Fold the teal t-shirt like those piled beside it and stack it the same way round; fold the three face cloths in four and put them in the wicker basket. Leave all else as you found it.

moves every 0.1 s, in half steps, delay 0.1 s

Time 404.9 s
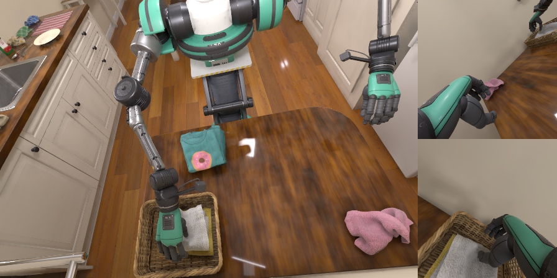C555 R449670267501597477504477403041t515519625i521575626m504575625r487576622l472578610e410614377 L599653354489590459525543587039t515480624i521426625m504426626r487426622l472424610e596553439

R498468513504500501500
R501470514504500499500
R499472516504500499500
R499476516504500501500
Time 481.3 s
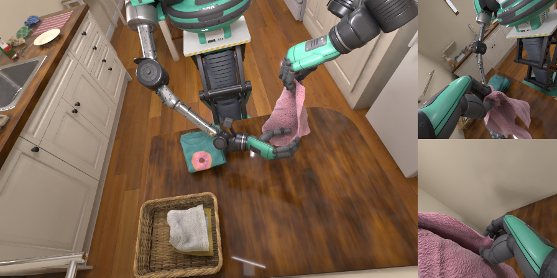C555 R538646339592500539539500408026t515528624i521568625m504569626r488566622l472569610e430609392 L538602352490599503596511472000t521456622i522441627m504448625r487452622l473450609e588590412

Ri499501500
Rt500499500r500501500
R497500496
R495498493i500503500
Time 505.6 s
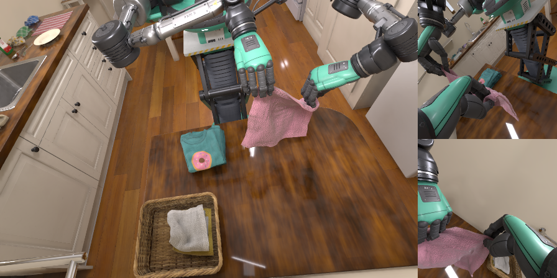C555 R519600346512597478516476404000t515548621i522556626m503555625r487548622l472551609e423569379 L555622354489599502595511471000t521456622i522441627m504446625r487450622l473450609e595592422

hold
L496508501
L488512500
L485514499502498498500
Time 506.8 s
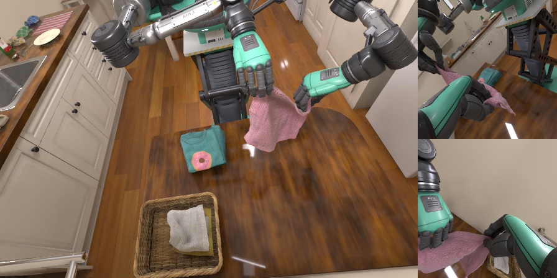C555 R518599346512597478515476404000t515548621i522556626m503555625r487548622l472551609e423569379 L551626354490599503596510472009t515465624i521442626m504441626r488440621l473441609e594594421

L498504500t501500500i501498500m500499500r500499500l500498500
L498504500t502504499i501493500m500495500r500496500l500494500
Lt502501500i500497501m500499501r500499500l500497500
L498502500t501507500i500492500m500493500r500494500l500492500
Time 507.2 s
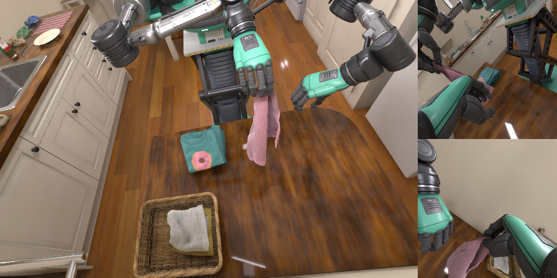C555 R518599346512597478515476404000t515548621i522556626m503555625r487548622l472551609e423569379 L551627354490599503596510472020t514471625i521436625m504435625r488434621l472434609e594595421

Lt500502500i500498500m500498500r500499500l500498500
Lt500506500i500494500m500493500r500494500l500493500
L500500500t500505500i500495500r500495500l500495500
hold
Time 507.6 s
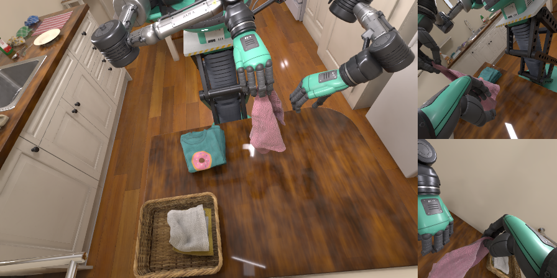C555 R518599346512597478515476404000t515548621i522556626m503555625r487548622l472551609e423569379 L551627354490599503596510472031t515476624i521431625m504430625r488430621l472428609e594595421

hold
hold
L500500502t500501500i500499500m500499500r500499500l500499500
L502498502
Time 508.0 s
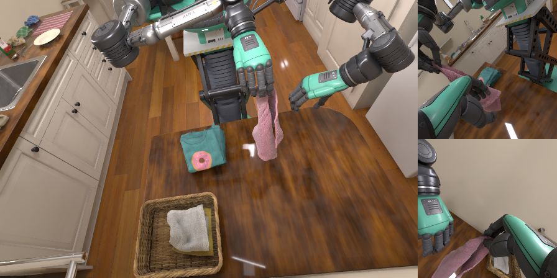C555 R518599346512597478515476404000t515548621i522556626m503555625r487548622l472551609e423569379 L551627354490599503596510472040t515480625i521426625m504426626r487425621l472424609e594595421

L504496501t500502500i500499500m500499500r500499500l500498500
L508494500l500499500e507490503
L513492502i500499500m500498500r500499500l500498500
L515488503t500501500i500499500r500499500l500499500
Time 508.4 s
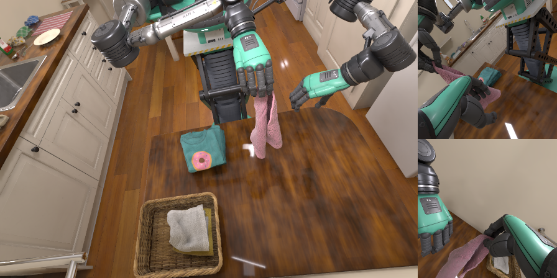C555 R518599346512597478515476404000t515548621i522556626m503555625r487548622l472551609e423569379 L552627354490599503596510472042t515482624i521425625m504425626r487424621l472422609e594594422

L517486505t500501500i500498500r500498500l500499500
L521486504l500499500
L523484504t500502500m500499500r500498500
L523482504i500499500l500499500
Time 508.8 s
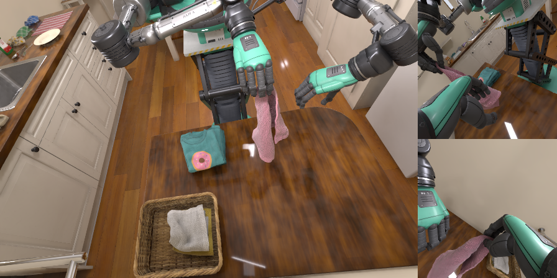C555 R518599346512597478515476404000t515548621i522556626m503555625r487548622l472551609e423569379 L556624354490599503596510473045t515483624i521423625m504423626r487423621l472421609e596592423

L523484504
L515490501
hold
L500498500
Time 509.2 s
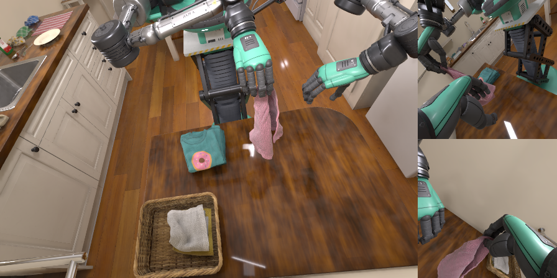C555 R518599346512597478515476404000t515548621i522556626m503555625r487548622l472551609e423569379 L560621355490599503596510472047t515484624i521422625m504423626r487422621l472420609e597591423

hold
hold
hold
hold
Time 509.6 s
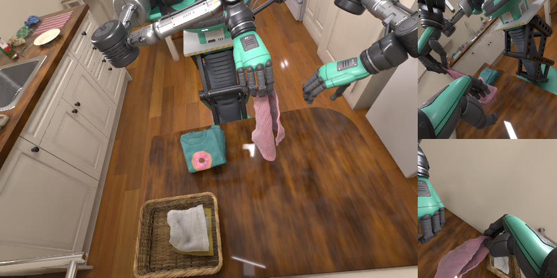C555 R518599346512597478515476404000t515548621i522556626m503555625r487548622l472551609e423569379 L560621355490599503596510472047t515484624i521422625m504423626r487422621l472420609e597591423

hold
hold
hold
hold
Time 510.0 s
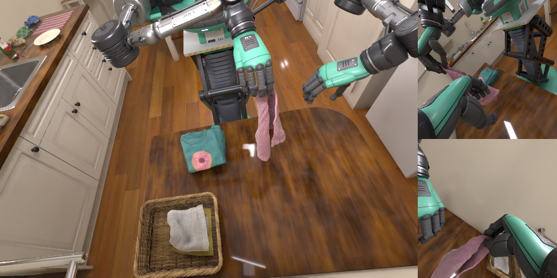C555 R518599346512597478515476404000t515548621i522556626m503555625r487548622l472551609e423569379 L560621355490599503596510472047t515484624i521422625m504423626r487422621l472420609e597591423

hold
hold
hold
hold
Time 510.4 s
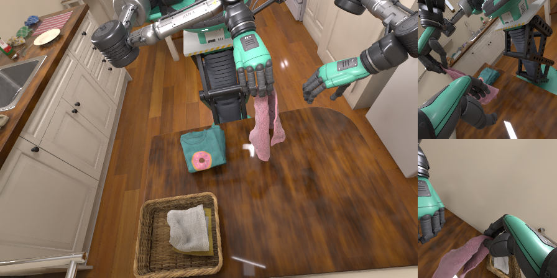C555 R518599346512597478515476404000t515548621i522556626m503555625r487548622l472551609e423569379 L560621355490599503596510472047t515484624i521422625m504423626r487422621l472420609e597591423

hold
hold
hold
hold
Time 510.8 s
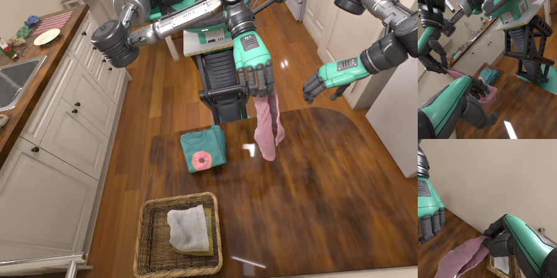C555 R518599346512597478515476404000t515548621i522556626m503555625r487548622l472551609e423569379 L560621355490599503596510472047t515484624i521422625m504423626r487422621l472420609e597591423

hold
hold
hold
hold
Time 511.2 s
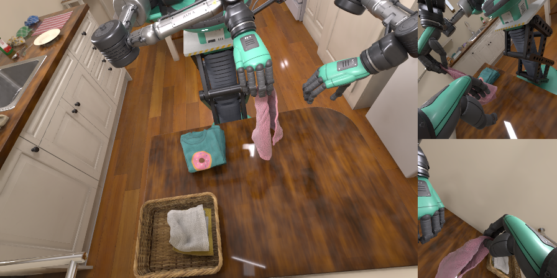C555 R518599346512597478515476404000t515548621i522556626m503555625r487548622l472551609e423569379 L560621355490599503596510472047t515484624i521422625m504423626r487422621l472420609e597591423

hold
hold
hold
hold
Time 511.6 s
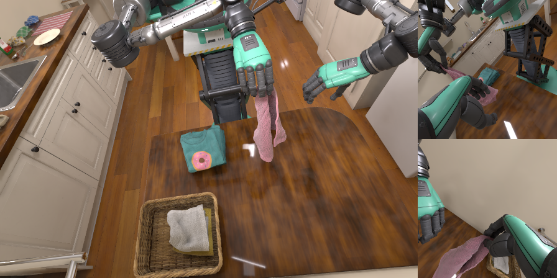C555 R518599346512597478515476404000t515548621i522556626m503555625r487548622l472551609e423569379 L560621355490599503596510472047t515484624i521422625m504423626r487422621l472420609e597591423

hold
hold
hold
hold
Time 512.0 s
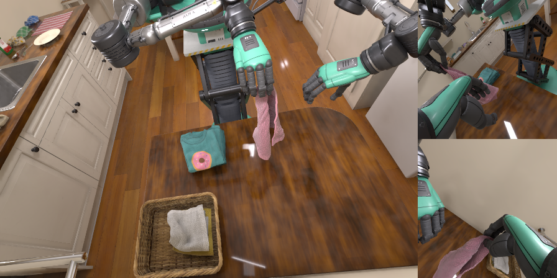C555 R518599346512597478515476404000t515548621i522556626m503555625r487548622l472551609e423569379 L560621355490599503596510472047t515484624i521422625m504423626r487422621l472420609e597591423

hold
hold
hold
hold
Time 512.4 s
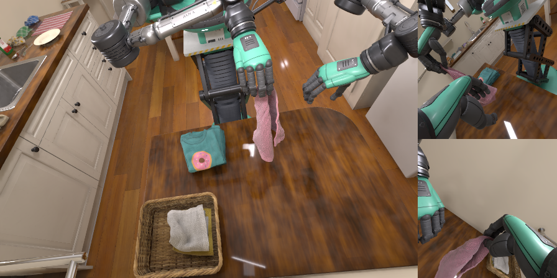C555 R518599346512597478515476404000t515548621i522556626m503555625r487548622l472551609e423569379 L560621355490599503596510472047t515484624i521422625m504423626r487422621l472420609e597591423

hold
hold
hold
hold
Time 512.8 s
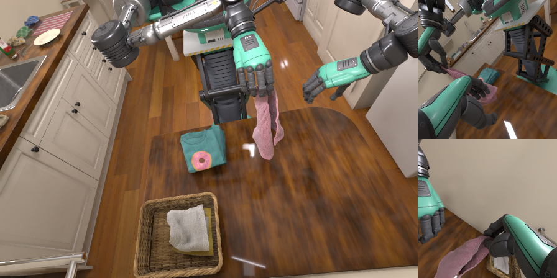C555 R518599346512597478515476404000t515548621i522556626m503555625r487548622l472551609e423569379 L560621355490599503596510472047t515484624i521422625m504423626r487422621l472420609e597591423

hold
hold
hold
hold
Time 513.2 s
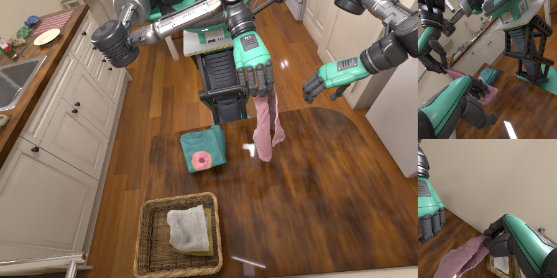C555 R518599346512597478515476404000t515548621i522556626m503555625r487548622l472551609e423569379 L560621355490599503596510472047t515484624i521422625m504423626r487422621l472420609e597591423

hold
hold
hold
hold
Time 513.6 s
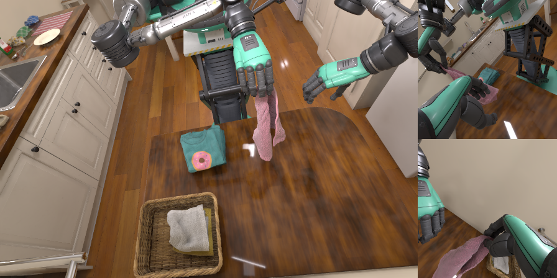C555 R518599346512597478515476404000t515548621i522556626m503555625r487548622l472551609e423569379 L560621355490599503596510472047t515484624i521422625m504423626r487422621l472420609e597591423

hold
hold
hold
hold
